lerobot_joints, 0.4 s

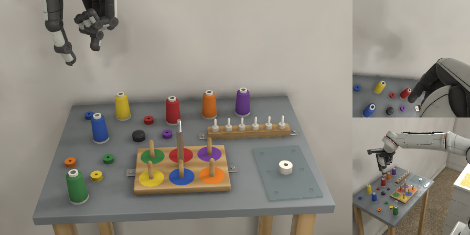R joints -8 11 92 -47 61 38, 695 21 275, 0 0 -100, 84 -54 0, 28, tips 22 31 177, 22 99 178, 9 62 105, -14 57 94, -30 55 85. Torso joints 436. Camera -87 -207 627, 83 6 -55, 4 -100 -5
{"j1.pos": -8.4, "j2.pos": 10.8, "j3.pos": 91.5, "j4.pos": -46.6, "j5.pos": 60.7, "j6.pos": 38.2, "grip.pos": 21, "thumb_x.pos": 21.6, "thumb_y.pos": 30.6, "thumb_z.pos": 176.9, "index_x.pos": 21.8, "index_y.pos": 98.9, "index_z.pos": 178.4, "middle_x.pos": 8.6, "middle_y.pos": 61.8, "middle_z.pos": 105.3, "ring_x.pos": -14.2, "ring_y.pos": 56.8, "ring_z.pos": 94.0, "little_x.pos": -30.2, "little_y.pos": 55.4, "little_z.pos": 85.2, "t1.pos": 435.6}

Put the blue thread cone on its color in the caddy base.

{"j1.pos": -10.5, "j2.pos": 21.7, "j3.pos": 84.9, "j4.pos": -54.4, "j5.pos": 63.4, "j6.pos": 52.0, "grip.pos": 9, "thumb_x.pos": 22.0, "thumb_y.pos": 47.0, "thumb_z.pos": 173.7, "index_x.pos": 22.6, "index_y.pos": 83.3, "index_z.pos": 175.2, "middle_x.pos": 8.7, "middle_y.pos": 61.7, "middle_z.pos": 102.8, "ring_x.pos": -14.2, "ring_y.pos": 57.0, "ring_z.pos": 91.7, "little_x.pos": -29.5, "little_y.pos": 55.4, "little_z.pos": 83.1, "t1.pos": 435.7}
